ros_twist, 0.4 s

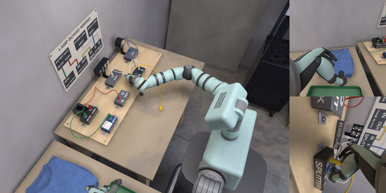R 677 -311 941, 14 -80 -58, 99 16 3, 22, tips 14 15 90, 14 63 91, 5 36 63. L 470 400 1082, 23 -51 -83, -91 -41 0, 24, tips 14 -14 90, 13 -64 91, 5 -37 62. Base. Camera 179 554 2120, 25 -52 -82, -90 -43 0

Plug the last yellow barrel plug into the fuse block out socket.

right_twist: {linear: {x: -0.061, y: 0.091, z: 0.092}, angular: {x: 0.34, y: 0.11, z: 0.05}}
right_gripper: {position: 0.024}
right_thumb: {thumb_x: 0.000, thumb_y: 0.000, thumb_z: 0.000}
right_index: {index_x: 0.000, index_y: 0.000, index_z: 0.000}
right_middle: {middle_x: 0.000, middle_y: -0.002, middle_z: -0.002}
left_twist: {linear: {x: 0.000, y: 0.000, z: 0.000}, angular: {x: 0.00, y: 0.00, z: 0.00}}
left_gripper: {position: 0.024}
left_thumb: {thumb_x: 0.000, thumb_y: 0.000, thumb_z: 0.000}
left_index: {index_x: 0.000, index_y: 0.000, index_z: 0.000}
left_middle: {middle_x: 0.000, middle_y: 0.000, middle_z: 0.000}
cmd_vel: {linear: {x: 0.000, y: 0.000}, angular: {z: 0.000}}
